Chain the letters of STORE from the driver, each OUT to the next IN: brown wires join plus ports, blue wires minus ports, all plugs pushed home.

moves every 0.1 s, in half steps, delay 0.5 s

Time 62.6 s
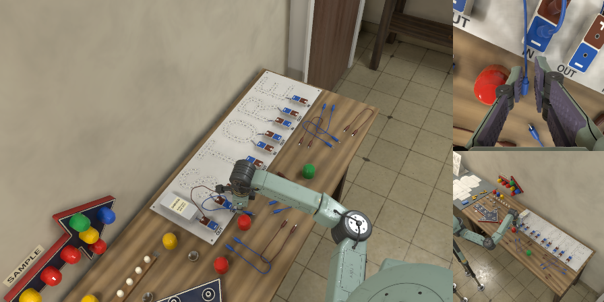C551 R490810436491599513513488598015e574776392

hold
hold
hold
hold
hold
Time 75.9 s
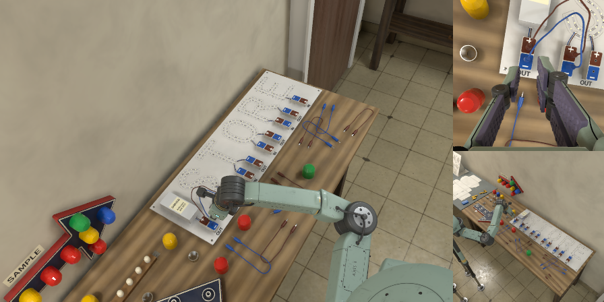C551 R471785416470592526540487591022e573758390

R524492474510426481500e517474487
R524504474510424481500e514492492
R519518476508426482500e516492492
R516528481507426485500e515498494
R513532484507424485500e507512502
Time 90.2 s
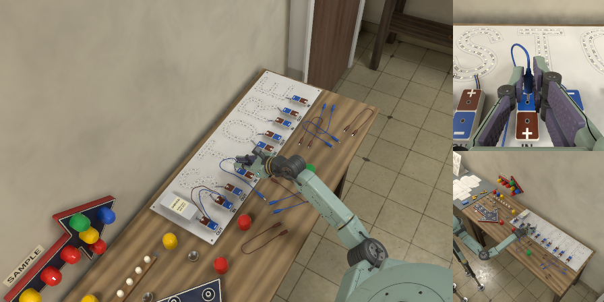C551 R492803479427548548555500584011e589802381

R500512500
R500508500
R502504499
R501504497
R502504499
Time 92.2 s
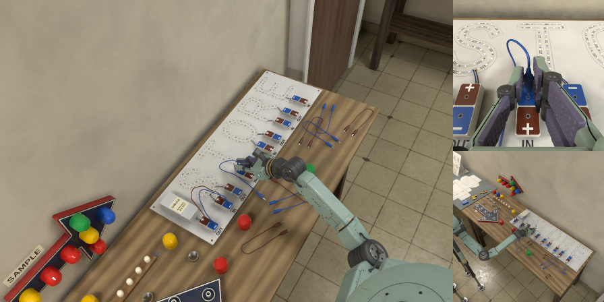C551 R493805478428551547555500584012e589804380

R495502504469500452500
R495500504477500462500
R496498501483500472494
R500498500492502486494
R500498500499502496494
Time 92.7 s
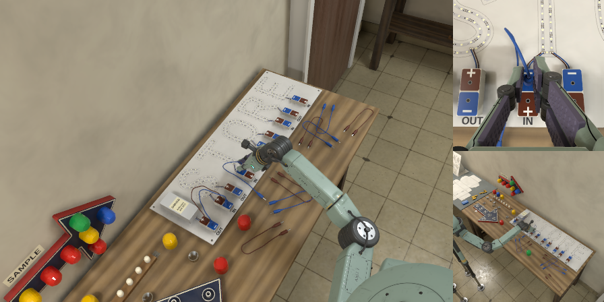C551 R494806477452583530555501584012e580783389

hold
hold
hold
hold
hold
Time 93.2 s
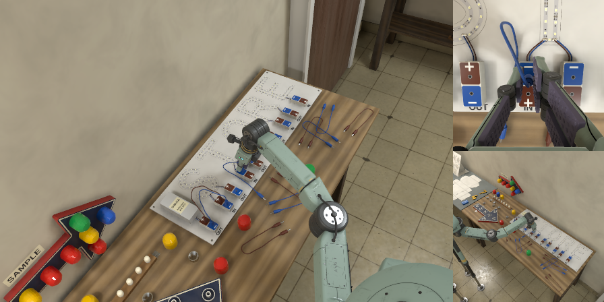C551 R493806478476596516555500584011e557768395

R502502499503500501500
R502506499505500502500
R502510499
R500516500
R501524502
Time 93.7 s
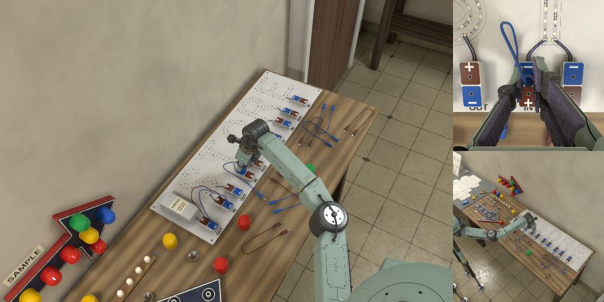C551 R493806478476596516555500583011e557768395

R501530502
R503532501
R502532499
R502530499
hold
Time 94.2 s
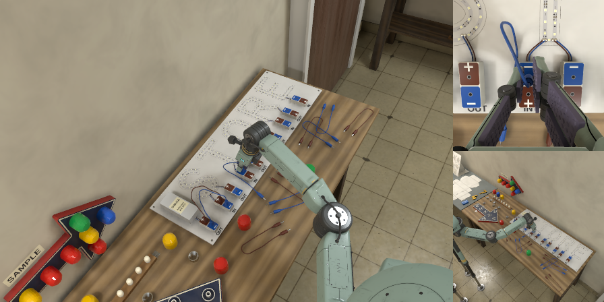C551 R493806478474595519555499584011e560769395

hold
R503512501
R503498501
R502494499
R502494499
hold
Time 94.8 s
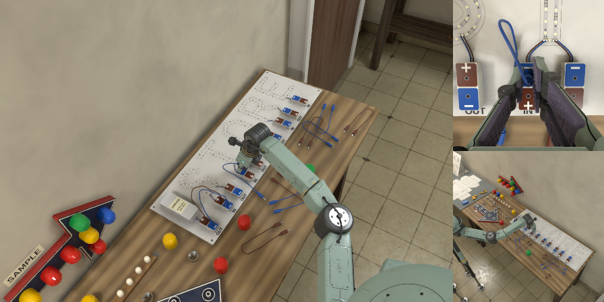C551 R493808478474594519555498584011e561770395

hold
R502494499499500498510
R502494499499500498506
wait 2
R501494497
R508478493
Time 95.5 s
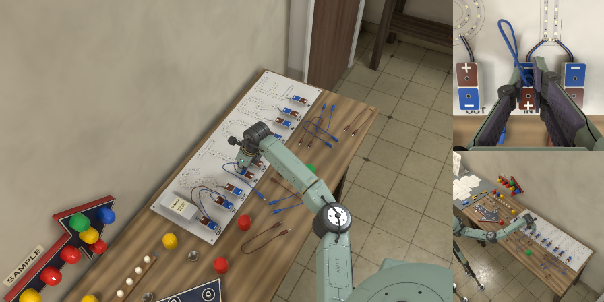C551 R493808478474595518555499584011e560769395

R522456485500500500505
R536436478
R548424469
R556426462497500499500
R561428458495500498500
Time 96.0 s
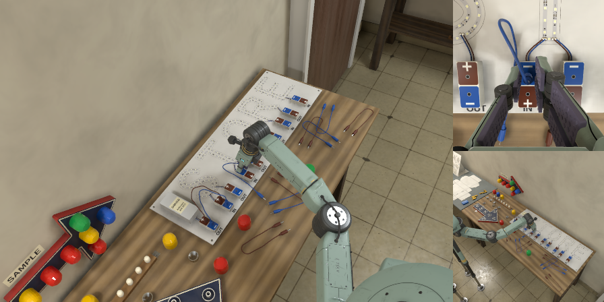C551 R493807478475595518555499584017e559768395

R565430456494498496500
R564438459
R560444460497500497500
R549456466497500497500
R534470477
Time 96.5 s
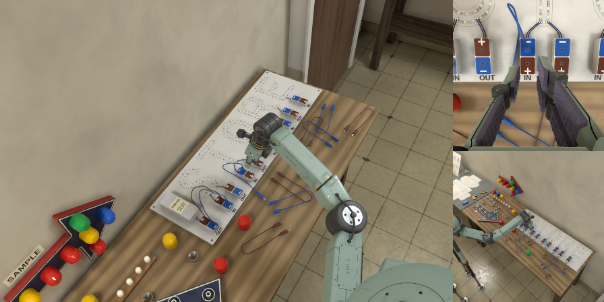C551 R502792472475595518555498583022e570761392

R519484488497500499500
hold
hold
hold
hold
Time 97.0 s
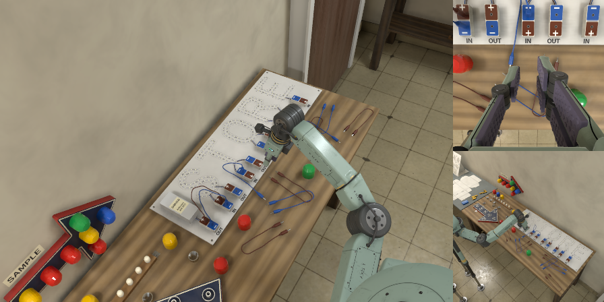C551 R518775461478596516555499584022e582753385

hold
B499496500
B497490500
B495483500
B493477500
B492471501
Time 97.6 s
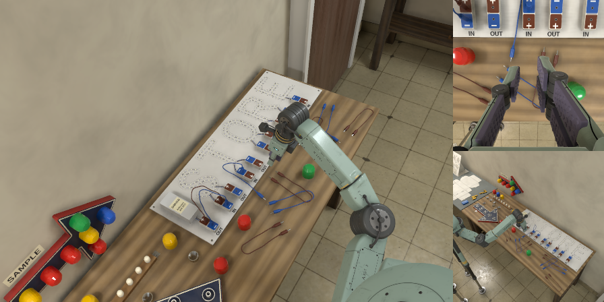C551 R522772459478597514555500584022e583752385

B491466501
B490462500
B489460500
B488459501
B488460501
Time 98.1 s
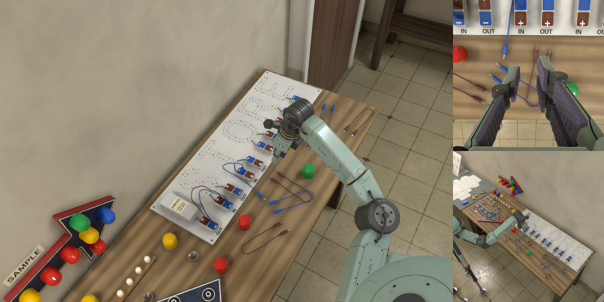C551 R527772463479597514555500584022e588752389

B489461500
B490464500
B491469500
B493473501
B494479501
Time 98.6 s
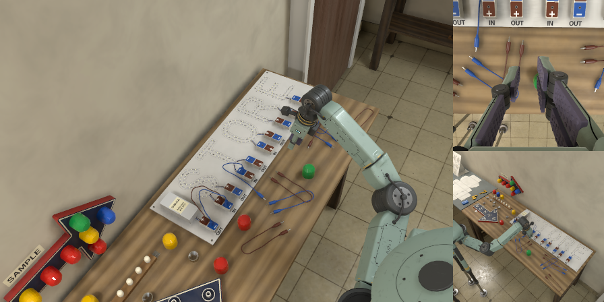C551 R542772477478597514555500584022e604752402

B496485500
B498492500
hold
hold
hold
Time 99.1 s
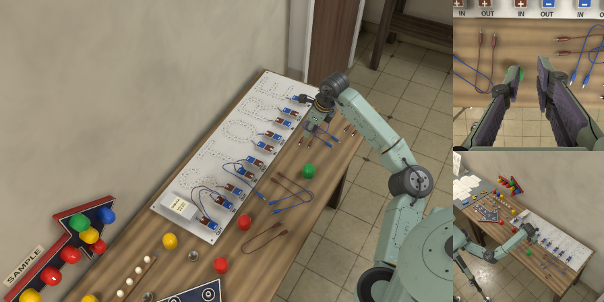C551 R556772489478597514554500584022e618752415

hold
hold
R486510490
R471520479502494499500
R465526475504470494500
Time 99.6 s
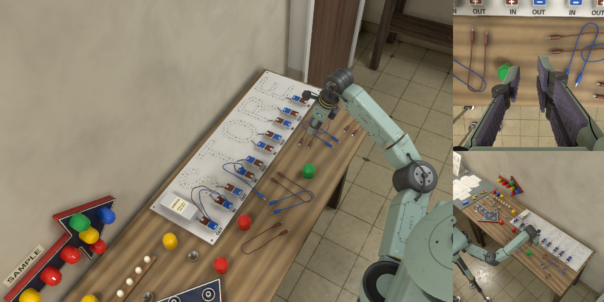C551 R559772492478597514554500584022e621752418

R466526477508446488500
R468526478510432486500
R471524479510428486500
R473520480510426486500
R477520483510426486500
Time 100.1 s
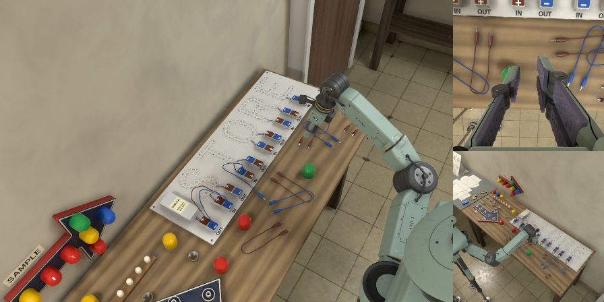C551 R555775489479597514551498586022e622754418

R477520485508426488500e490488502
R477518485508428488500e493484498
R479516484508428488500e489498504
R479518484507426489500
R480518486504426488500
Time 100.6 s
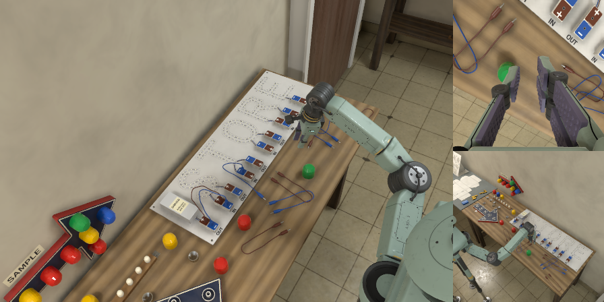C551 R547781483483598511488487598022e619756420

R482516486504426488500e484494504
R479518484505424490500e487484500
R480518486503426492500e488492502
R480520486503424490500
R479522484501424491500
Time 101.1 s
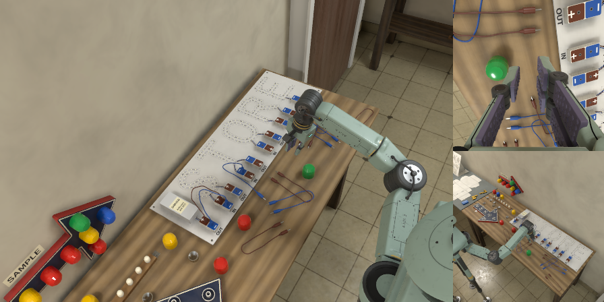C551 R542786479488599508428486568022e616756421

R478522482501424491500
R479522484502424493500
R477524485500426494500
R475528484500426494500
R474534482498434494500
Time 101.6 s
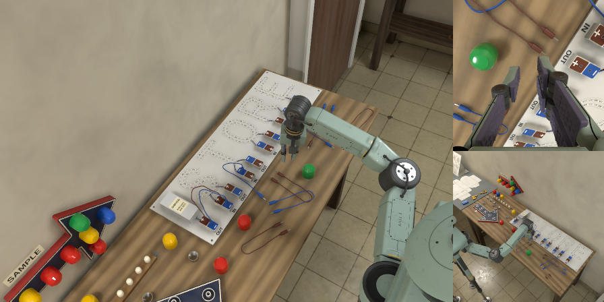C551 R537791476493600505401492512022e612755422

R473538480498446494500
R479536484499470496500
R483532489
R492518495
R497506499501500502500
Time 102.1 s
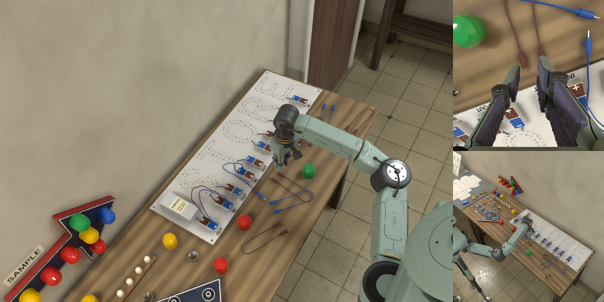C551 R531797472497600502416499446022e607759425

hold
hold
hold
hold
R499500498
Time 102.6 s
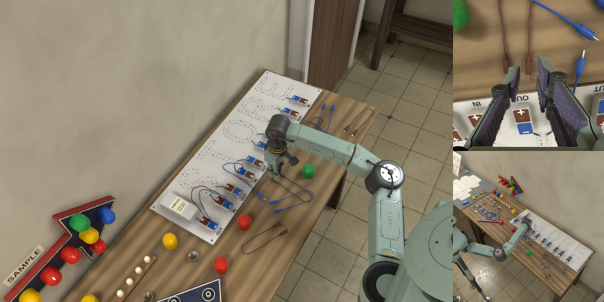C551 R526806468500600500433500426022e604763426

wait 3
R500518500
R500538500
R500550500499502498500
R500546500
R502536499
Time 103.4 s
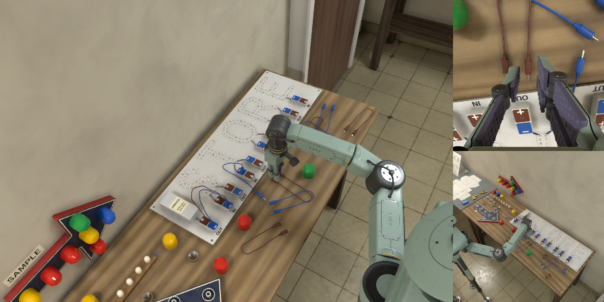C551 R526806468499600501433500426022e604763426

R503526501
R500512500
hold
hold
R500500500500500500488
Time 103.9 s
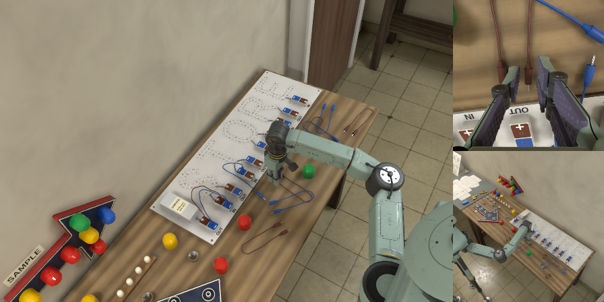C551 R526813468500600500432500427022e605767427

hold
hold
hold
hold
hold
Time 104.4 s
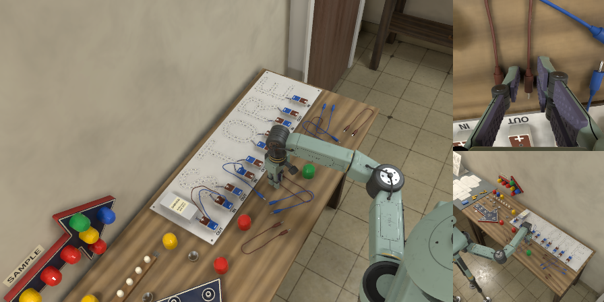C551 R526818468500600500432500427022e605769427

R500478500
R501452502
R501418502
R500396500
R500378500e482416487
R500376500500502500500e479416484
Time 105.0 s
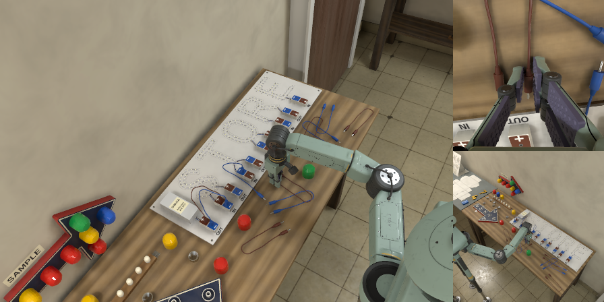C551 R526818468500600500432500427011e605769427

R500378500501510504500e483428483
R497386499503522507500
R498400501505542513500
R498416501507558519500
R501428502507566523500e526478484
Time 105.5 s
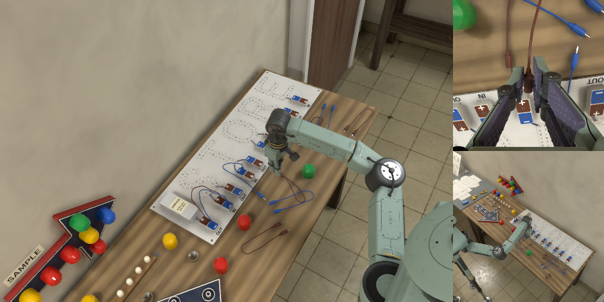C551 R526799468500600500432500427011e603756425

R499434503505568526500e529486485
R499438503502568529500
R498440501499568532500
R498444501496566534500e533492485
R497444499494566534500e525510497
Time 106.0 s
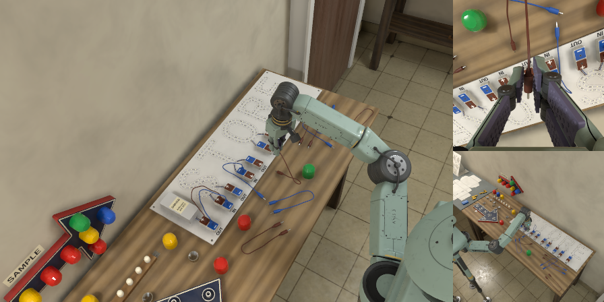C551 R525767468491599505414495449011e602740420

R495448493490566536500e525518499
R494450485487566539500e529510493
R495456474485562540500
R491462465482562543500
R491470459480560544500
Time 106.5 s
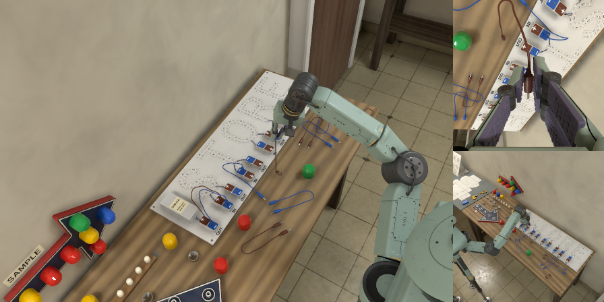C551 R525750468472594519405470509011e610736416

R489476455478556545500
R488482451475554546500
R488486447472554549500
R488490445472550549500
R487492443470546550500
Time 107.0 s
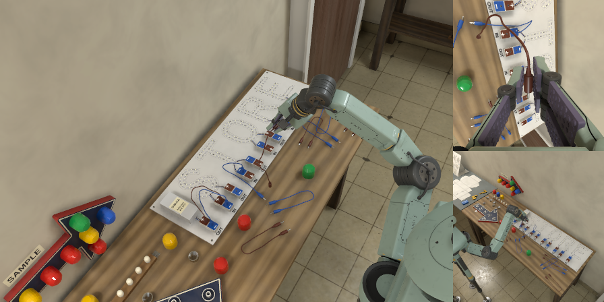C551 R523737463454583530443446562011e619738413

R488496440468544551500
R487498437466540551500
R486500435469534548500
R487504438472528540500
R490504450479520529500
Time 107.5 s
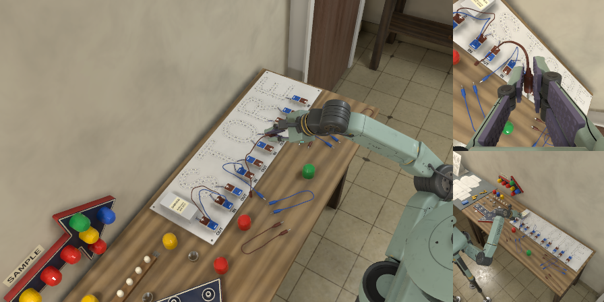C551 R520732449439568541505452588011e632740407

R492502467486512518500
R496502482
R500500494497500503500
R500500500
hold
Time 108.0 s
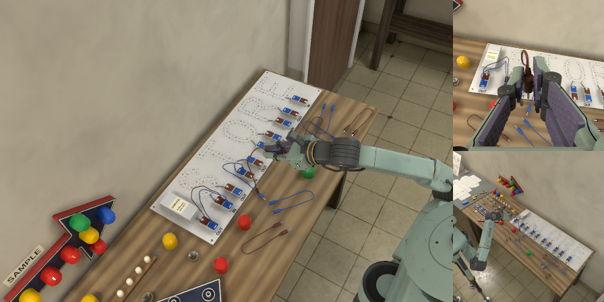C551 R517732432428550548550490586011e642741399

hold
hold
hold
hold
hold
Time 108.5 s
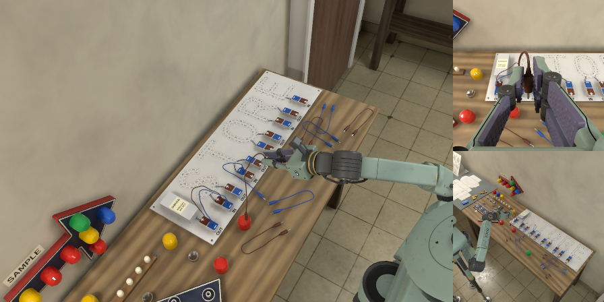C551 R516732428426547548555500584011e643741398

hold
hold
hold
hold
hold
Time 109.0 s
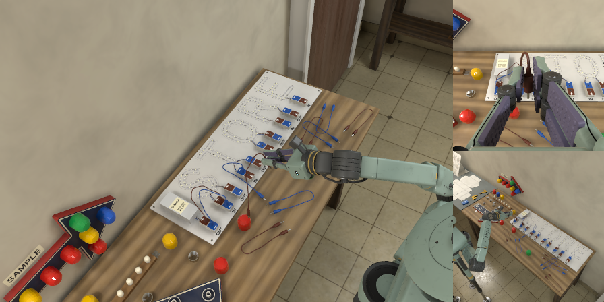C551 R516732428426547548555500584011e643741398

hold
hold
hold
hold
hold
